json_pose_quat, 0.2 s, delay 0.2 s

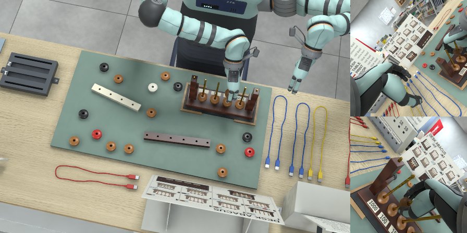R 495 96 967, 0 0 -100, 99 12 0, 24, tips 13 20 104, 18 55 105, 3 59 105. L 475 284 1089, 0 0 -100, -99 17 0, 49, tips 12 -8 104, 18 -70 105, 3 -70 105. Base. Camera 1327 0 2583, -40 -5 -92, -18 98 3
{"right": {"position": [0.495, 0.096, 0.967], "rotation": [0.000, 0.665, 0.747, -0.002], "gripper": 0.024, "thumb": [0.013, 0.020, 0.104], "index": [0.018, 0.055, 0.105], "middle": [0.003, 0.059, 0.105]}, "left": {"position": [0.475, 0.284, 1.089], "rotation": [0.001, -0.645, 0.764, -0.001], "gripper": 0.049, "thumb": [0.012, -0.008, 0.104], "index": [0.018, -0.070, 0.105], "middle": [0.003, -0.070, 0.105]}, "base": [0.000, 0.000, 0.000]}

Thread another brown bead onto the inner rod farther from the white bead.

{"right": {"position": [0.494, 0.095, 0.966], "thumb": [0.013, 0.019, 0.104]}, "left": {"position": [0.486, 0.277, 1.081], "rotation": [0.000, -0.641, 0.767, -0.001], "gripper": 0.050}}
